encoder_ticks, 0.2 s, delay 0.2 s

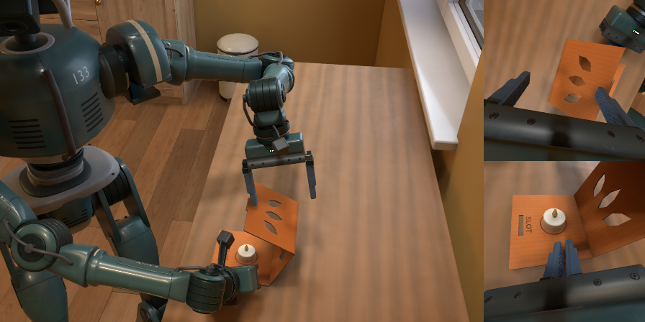R joints 57 -17 -59 34 -88 74 -110, 439 217 859, -38 69 -61, 67 66 33, 6. L joints 48 67 -36 122 -108 96 3, 434 314 1022, 33 -2 -95, -62 -76 -19, 108. Torso joints 415. Base. Camera 1033 -212 1717, -65 46 -61, 59 81 -1
2692,1858,1380,2432,1048,2887,791,6,2596,2811,1644,3436,817,3140,2084,108,415,0,0,2048

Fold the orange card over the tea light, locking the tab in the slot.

2690,1852,1376,2414,1041,2882,784,9,2514,2796,1580,3563,691,3106,2191,108,415,0,0,2048
